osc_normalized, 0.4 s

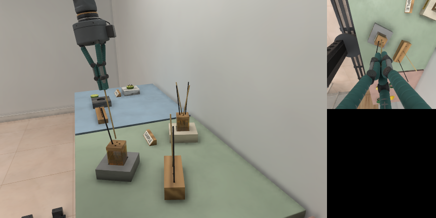R 468 417 298, 9 -16 -98, 75 66 -3, 3. Camera 418 -362 505, 29 89 -36, 95 -32 -3

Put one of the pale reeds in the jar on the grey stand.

[0.005, -0.010, -0.045, 0.000, 0.000, 0.000, 1.00]
